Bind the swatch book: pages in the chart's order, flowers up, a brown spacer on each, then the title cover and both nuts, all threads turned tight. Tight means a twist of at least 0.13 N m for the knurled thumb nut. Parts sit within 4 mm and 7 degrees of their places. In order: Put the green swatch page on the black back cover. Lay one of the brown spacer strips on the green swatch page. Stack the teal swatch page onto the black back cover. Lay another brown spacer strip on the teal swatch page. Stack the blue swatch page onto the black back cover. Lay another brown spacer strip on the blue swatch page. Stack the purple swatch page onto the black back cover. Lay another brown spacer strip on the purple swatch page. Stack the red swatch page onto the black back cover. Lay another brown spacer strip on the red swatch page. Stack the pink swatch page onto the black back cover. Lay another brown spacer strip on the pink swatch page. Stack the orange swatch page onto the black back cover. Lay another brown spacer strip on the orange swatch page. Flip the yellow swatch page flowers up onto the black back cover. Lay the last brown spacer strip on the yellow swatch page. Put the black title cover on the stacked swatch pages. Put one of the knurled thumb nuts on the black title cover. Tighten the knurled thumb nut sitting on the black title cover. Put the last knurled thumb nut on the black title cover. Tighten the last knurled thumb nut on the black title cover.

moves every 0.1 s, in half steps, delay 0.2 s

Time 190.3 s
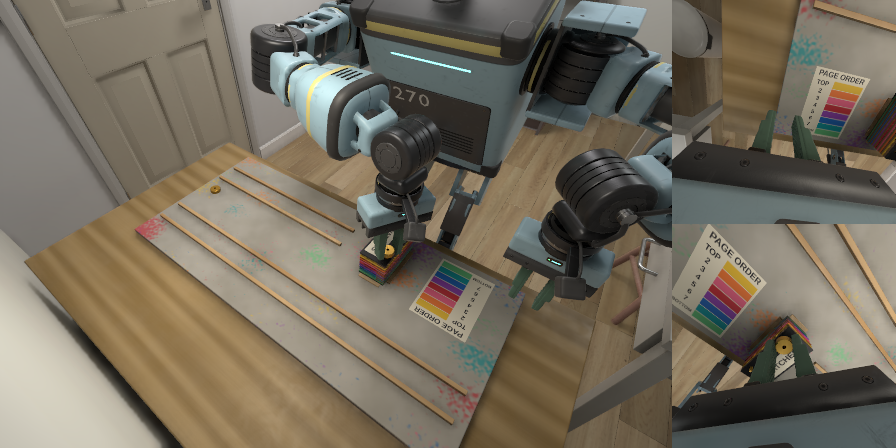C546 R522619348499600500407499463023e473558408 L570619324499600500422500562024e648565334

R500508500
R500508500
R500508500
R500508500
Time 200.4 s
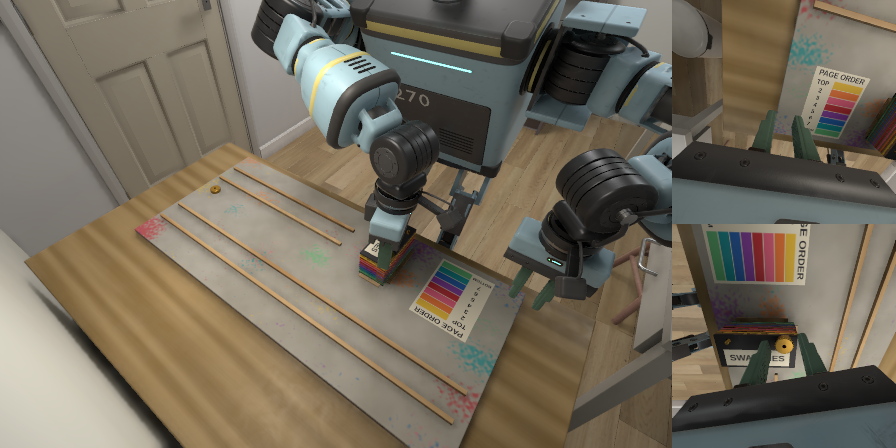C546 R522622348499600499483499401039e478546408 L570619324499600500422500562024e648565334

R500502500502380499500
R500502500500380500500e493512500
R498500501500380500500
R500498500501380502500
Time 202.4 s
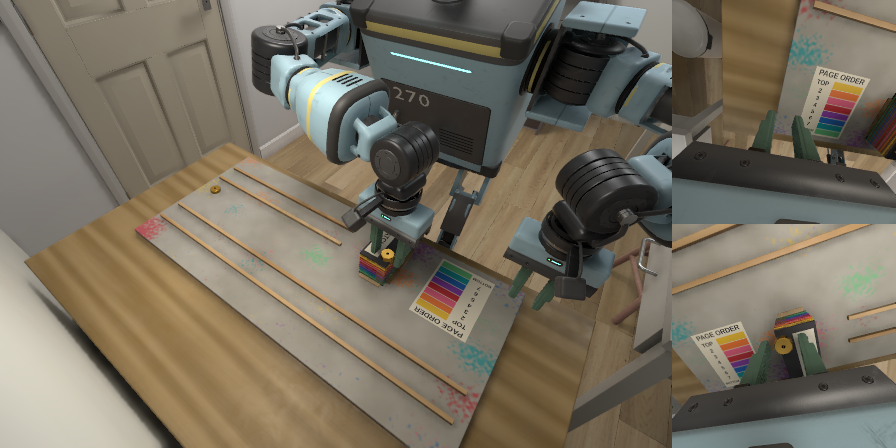C546 R522622348499600499411499546039e473559408 L570619323499600500422500562024e648565334

R500500500500490500500e502496499
R500502500498572501500e501488502
R500502500498608501500
R500502500499614498500
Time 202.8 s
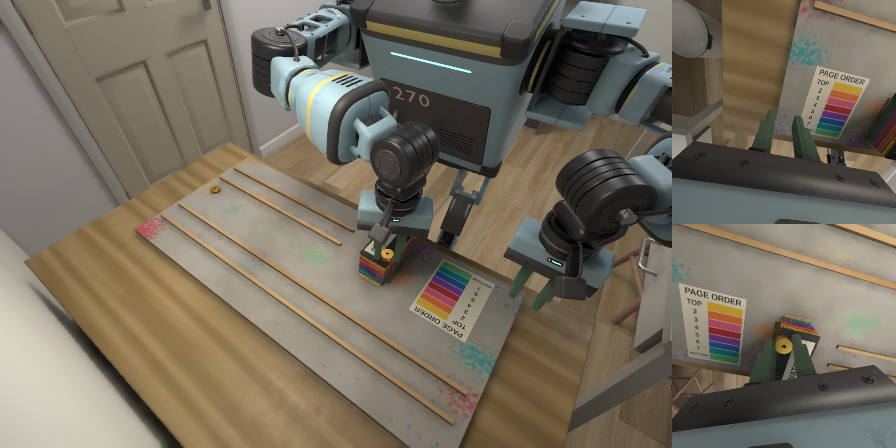C546 R522622348498600500406499535023e473559408 L570619323499600500421500562024e648565334

R500502500497614500500
R500502500498614501500
R500502500497614500500
R500502500497614500500
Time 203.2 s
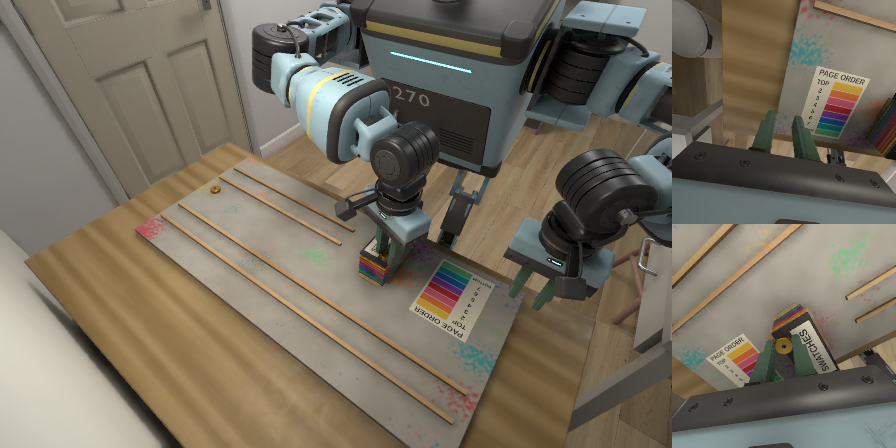C546 R522622348499600500455499589023e474558408 L570619323499600500421500562024e648565334

R498502501497614500500e500488500
R500502500498614501500
R500502500498614501500
R500502500497614500500
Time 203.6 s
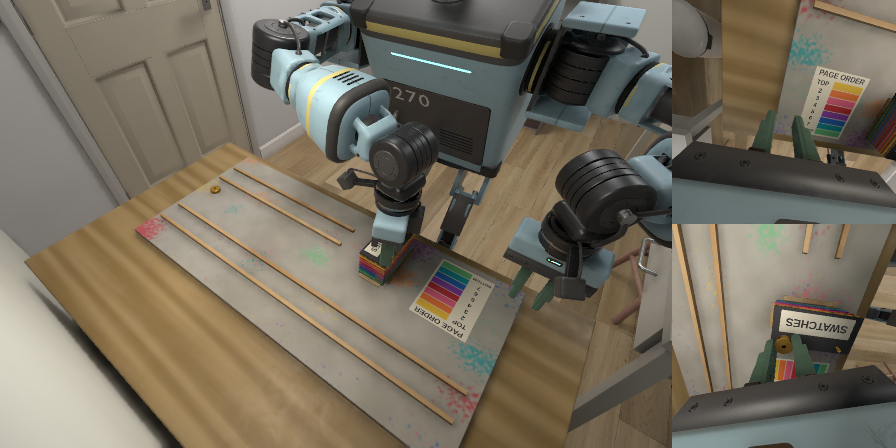C546 R522622348499600500547500588023e474556408 L570619324499600500422500562024e648565334

R500502500497616500500
R500502500498618501500e504482502
R500502500498618501500
R500502500498618501500
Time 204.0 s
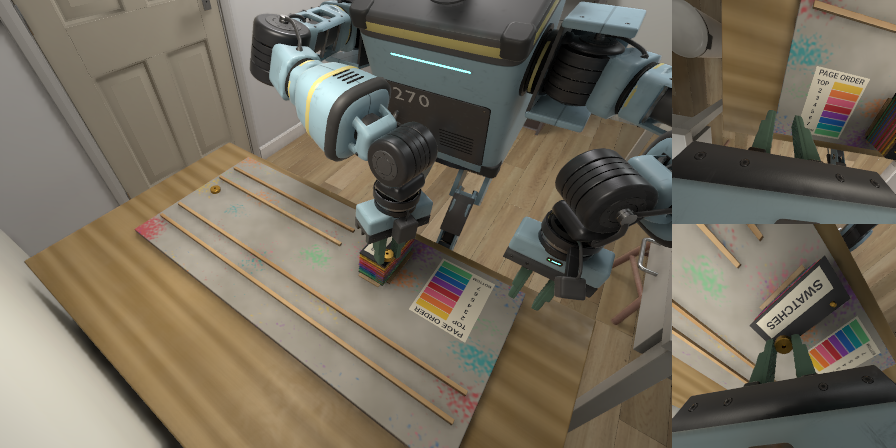C546 R522622348500600500598500520023e474554408 L570619323499600500421500562024e648565334

R501502502498620501500
R501502502498620501500
R503500500498620501500
R502500499498620501500e510480500
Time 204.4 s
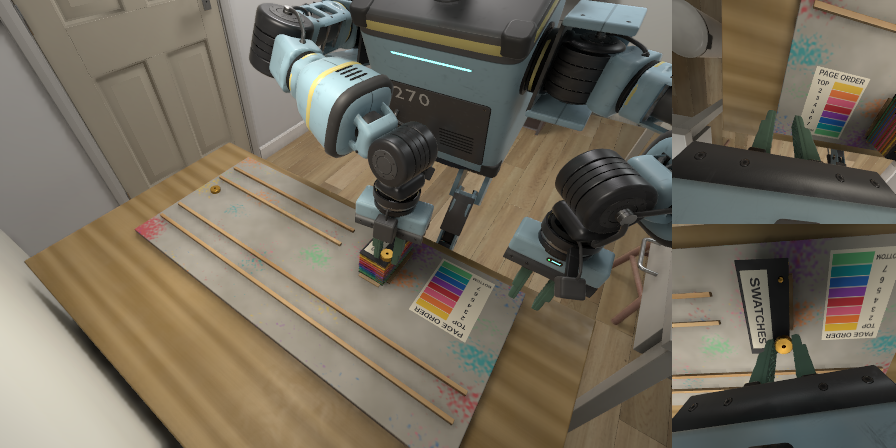C546 R521622348500600499577500436023e475551408 L570619323499600500422500562024e648565334

R500500500497620500500
R500500500497620500500
R502500499497620500500
R502502499497620500500e514478499
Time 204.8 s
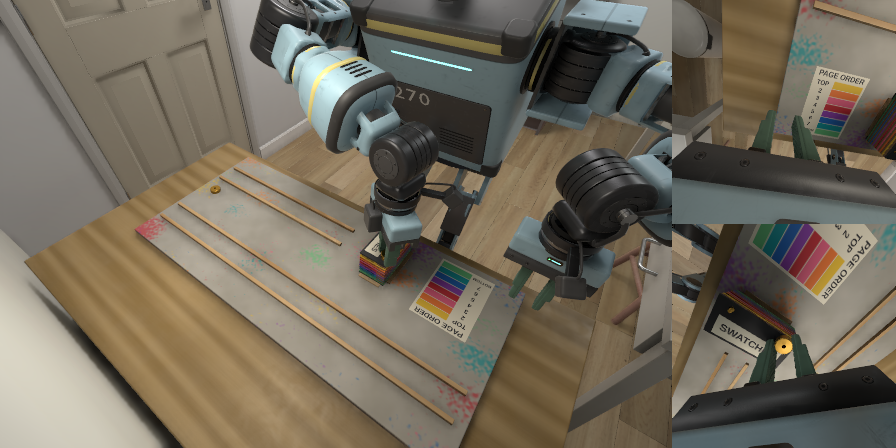C546 R522622348499600500498500400023e477547408 L570619324499600500422500562024e648564334

R500500500497592500500
R499500498498544501500
R499500498498512501500
hold
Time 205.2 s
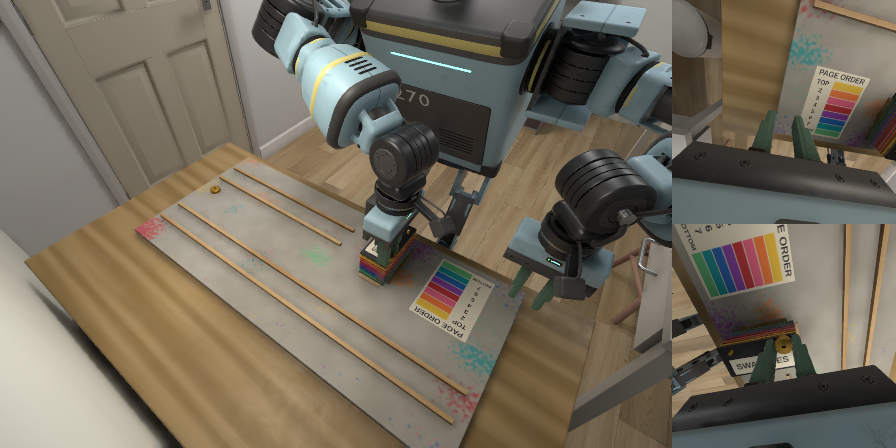C546 R522622348499600500439499421023e479544408 L570619324499600500422500562024e648565334

hold
R499500498500450500516
R499500498500400500500
R500498500500382500500
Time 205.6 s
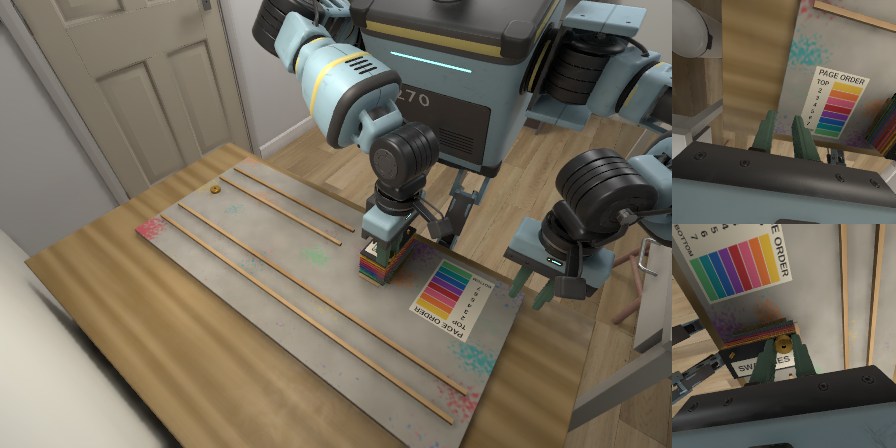C546 R522622348499600500442499419023e479544408 L570619324499600500422500562024e648565334

R500498500501380502500
R500500500501380502500
R500502500500380500500
R501502502500380500500
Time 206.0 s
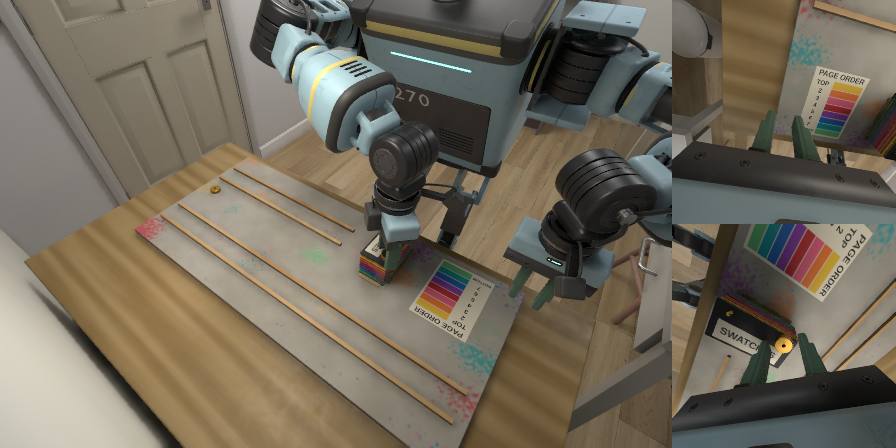C546 R521622348499600500536500407039e476549408 L570619324499600500422500562024e648565334

R500500500501380502500
R500500500503380500500
R500500500502380499500
R500502500500380500500e496508501
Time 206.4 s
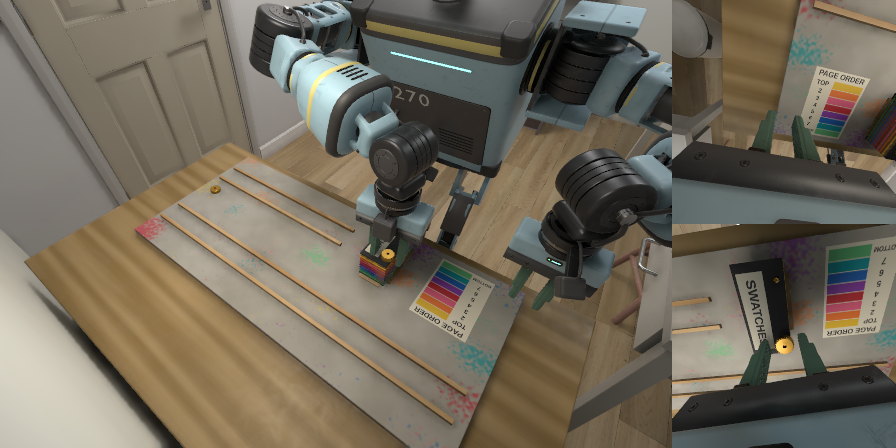C546 R522622348499600499591501460039e475552408 L570619324499600500422500562024e648565334

R500500500501380502500
R500500500503382500500
R500500500503386500500
R500500500502386499500
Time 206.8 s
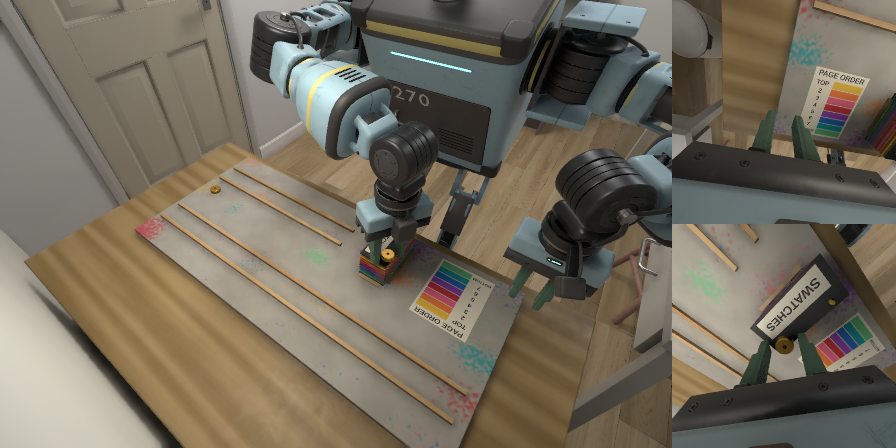C546 R522622348499600500583501556039e474555408 L570619324499600500421500562024e648565334

R500500500502386499500
R500502500500386500500
R500500500500386500500
R500500500501386502500
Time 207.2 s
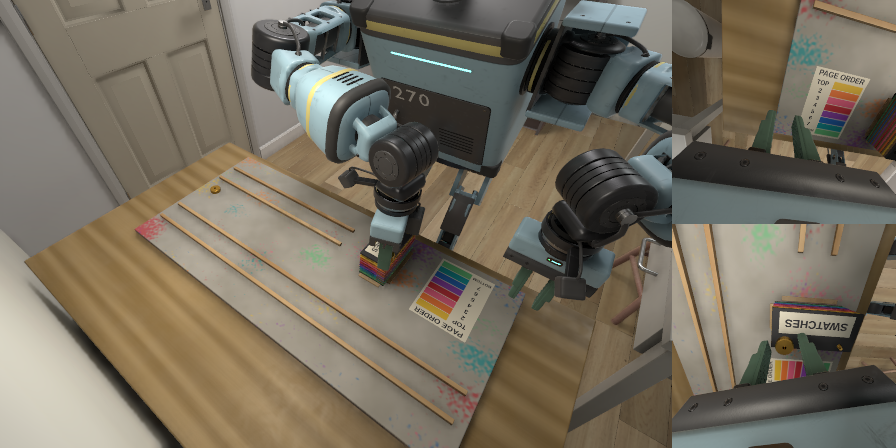C546 R522622348499600500513500599039e473558408 L570619323499600500422500562024e648565334

R500500500503386500500
R500500500503386500500
R500500500502386499500e498500501
R500502500502386499500
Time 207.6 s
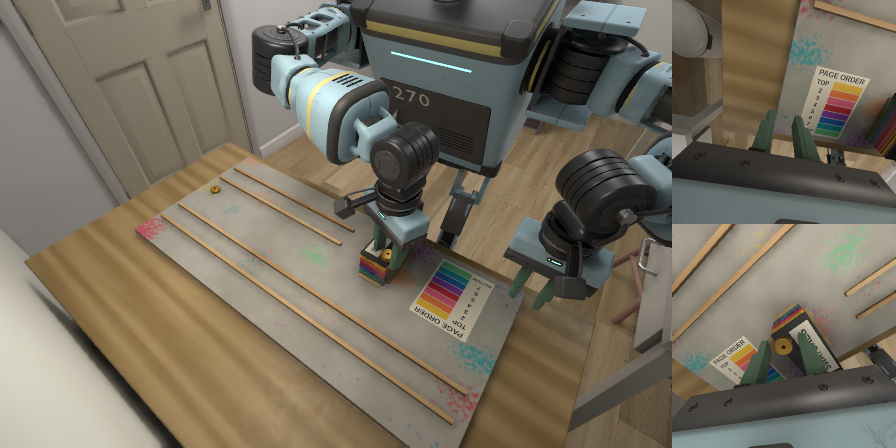C546 R522622348499600500433499575039e473559408 L570619323499600500422500562024e648565334

R500500500501386502500
R500500500501430502479
R500500500500518500500
R500502500499588498500
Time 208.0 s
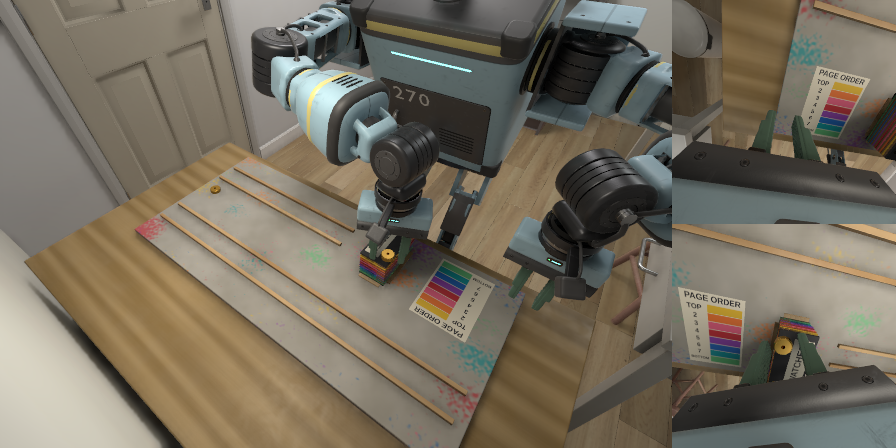C546 R522622348498600500401498513039e473560408 L570619323499600500422500562024e648565334

R498502501497612500500
R500502500498614501500
R500502500500616500494e503488500
R500502500497620500500
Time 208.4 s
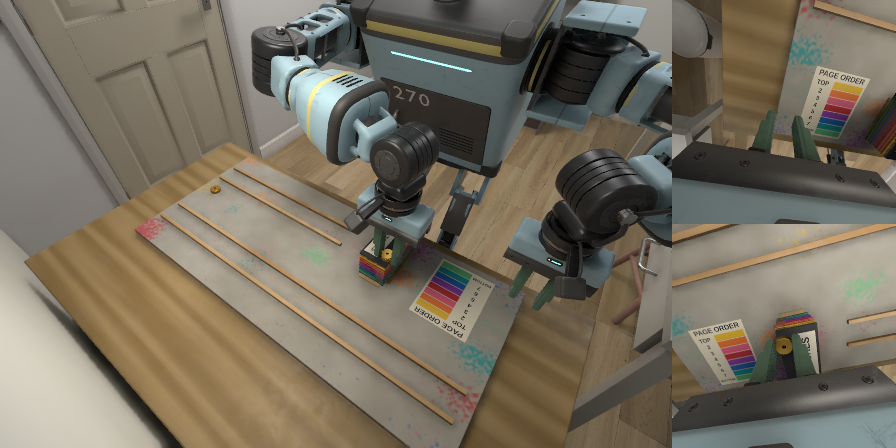C546 R522622348499600500434499575023e473559408 L570619323499600500422500562024e648565334

R500502500497620500500
R500502500497620500500
R500502500497620500500
R500502500497620500500
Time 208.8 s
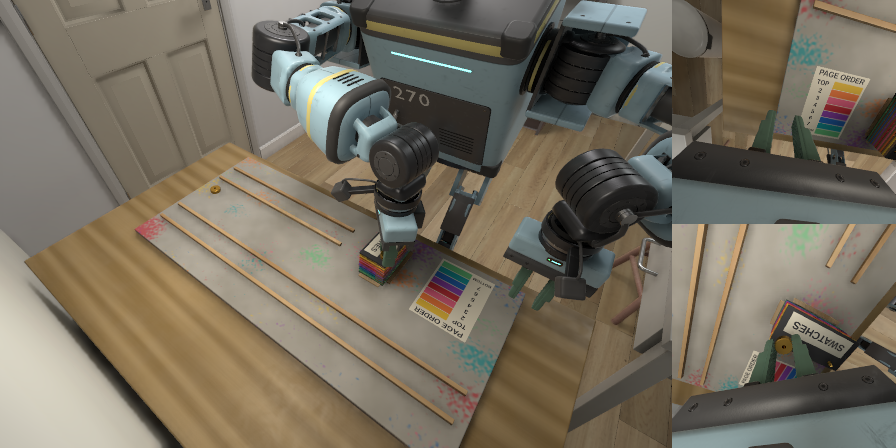C546 R522622348499600500517500599023e474557408 L570619324499600500422500562024e648565334

R500502500497618500500
R500502500498618501500e504486499
R500502500498620501500
R500502500498620501500
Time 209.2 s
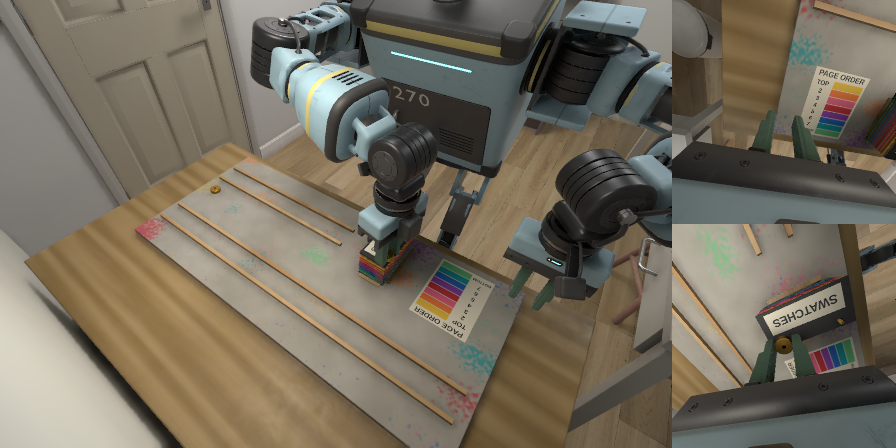C546 R522622348500600500587500549023e474555408 L570619323499600500422500562024e648565334

R500502500498620501500
R500502500498620501500
R500502500498620501500e506482501
R500502500498620501500
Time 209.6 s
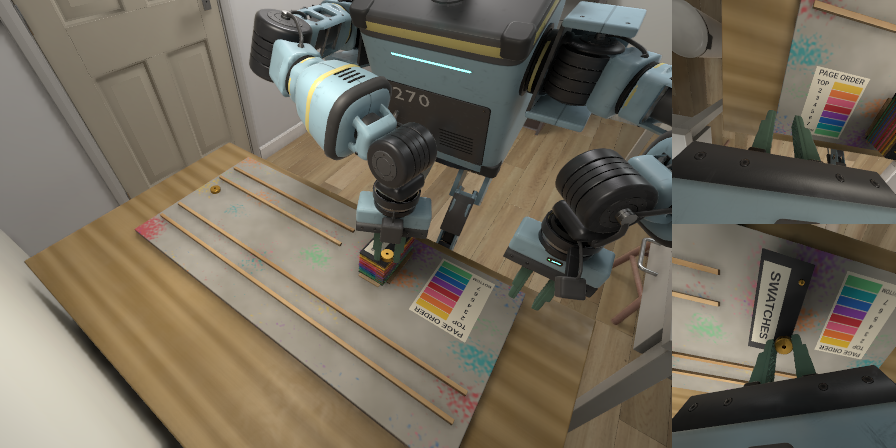C546 R522622348500600500592500462023e474553408 L570619324499600500422500562024e648565334

R502502499498618501500
R502502499498618501500
R502502499498620501500
R500502500497620500500e510474503
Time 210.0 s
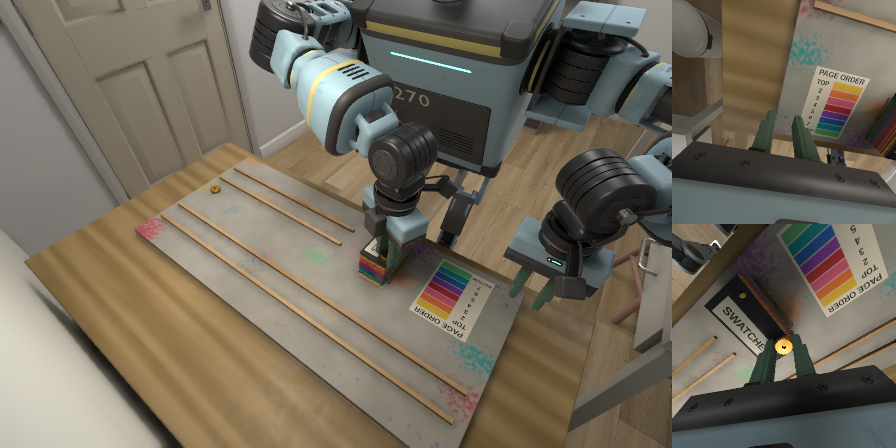C546 R522622348499600500539500408023e476550408 L570619324499600500422500562024e648565334

R502502499497620500500
R502502499498606501500
R502500499498560501500
hold
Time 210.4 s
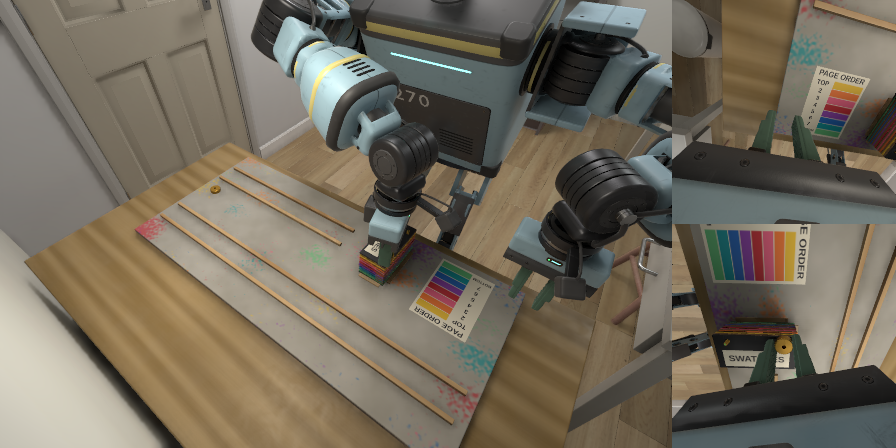C546 R522622348499600500445499416023e479545408 L570619324499600500422500562024e648565334

R500502500498502501500
hold
hold
R500500500500450500516
R500500500500400500500
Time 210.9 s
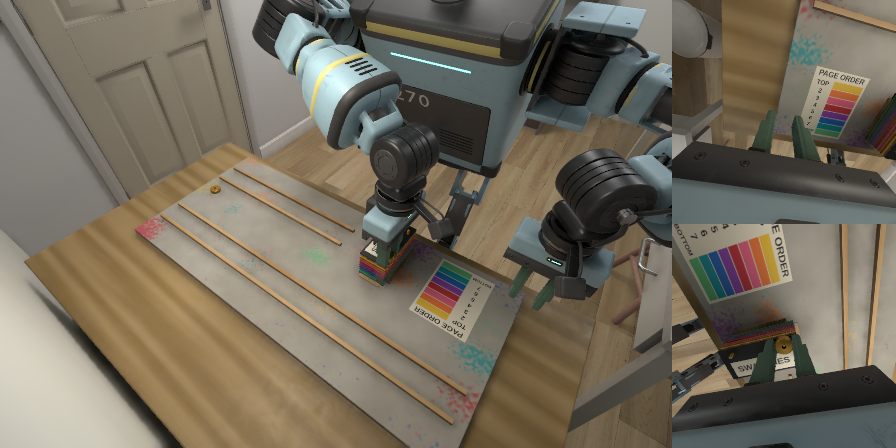C546 R522622348499600500439499421023e479544408 L570619323499600500422500562024e648565334

R499500498500382500500
R497498500501380502500
R500500500501380502500
R500500500500380500500
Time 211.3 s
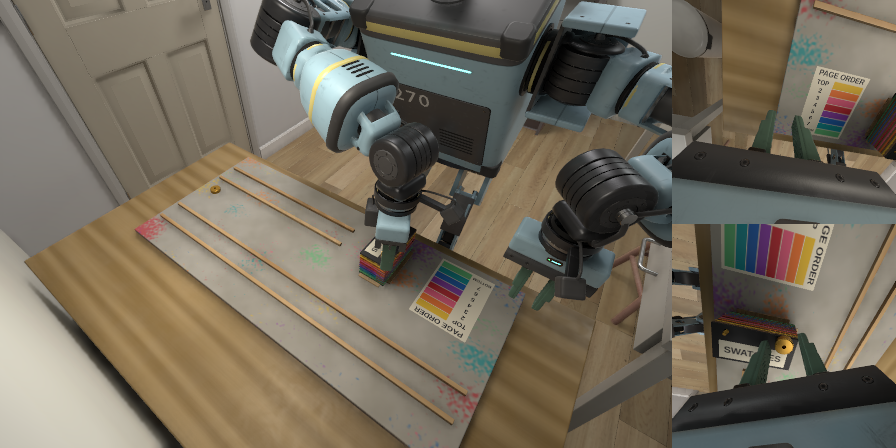C546 R522622348499600500504500400039e477548408 L570619324499600500422500562024e648565334

R500500500502380499500
R500500500501380502500
R500502500501380502500
R500500500502382499500
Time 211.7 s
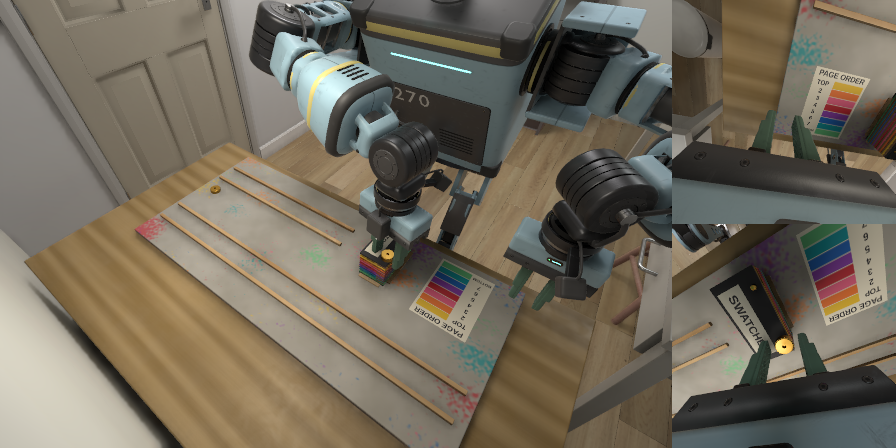C546 R522622348500600500574500432039e475551408 L570619323499600500422500562024e648565334

R500500500502384499500
R500500500500384500500
R500500500501386502500e502504499
R501500502503386500500
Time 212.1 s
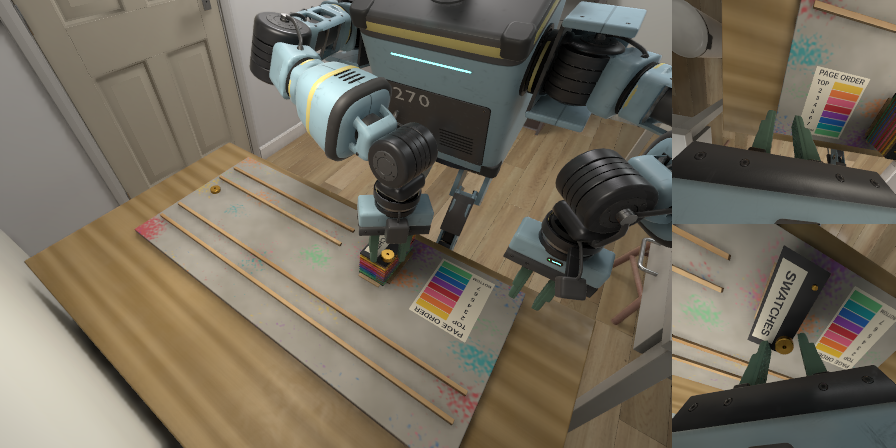C546 R522622348500600500599500514039e474555408 L570619323499600500422500562024e648565334

R500500500503386500500
R498502501502386499500
R500500500500386500500
R500500500500386500500
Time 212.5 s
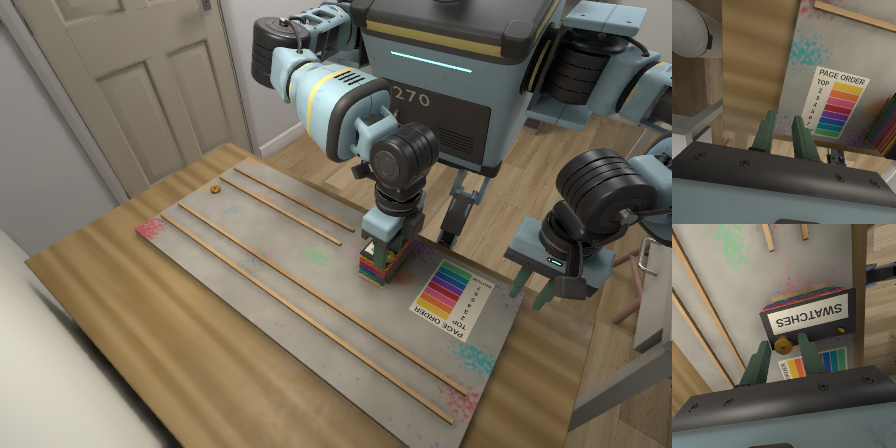C546 R522622348499600500545500589039e474557408 L570619323499600500421500562024e648565334

R500500500503386500500
R500502500503386500500
R500500500502386499500
R500500500500386500500
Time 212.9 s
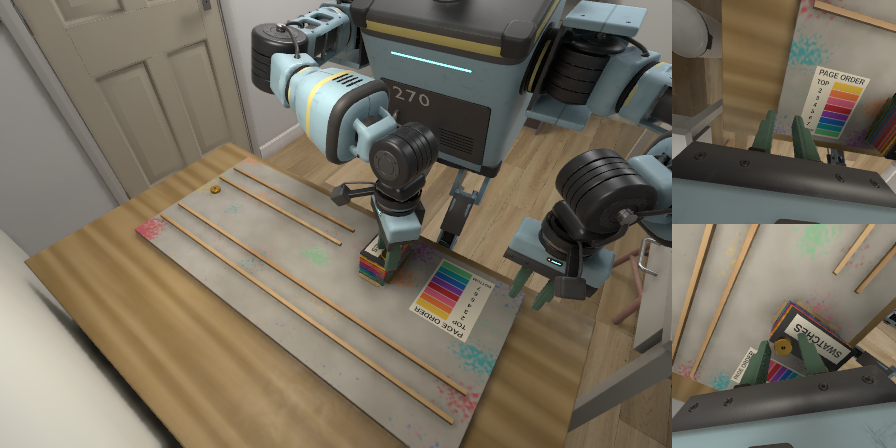C546 R522622348499600500462499592039e473559408 L570619324499600500422500562024e648565334

R500500500501386502500
R500500500503386500500
R500500500502422499478
R499502498500508500500e502494499
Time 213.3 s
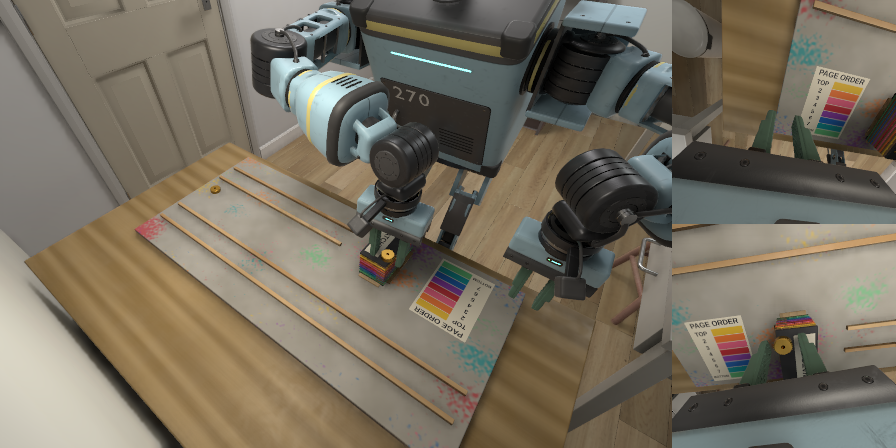C546 R522622348499600500405499532039e473561408 L570619324499600500422500562024e648565334

R500502500498582501500e501486502
R500502500498610501500
R499502498498614501500
R499502498498614501500
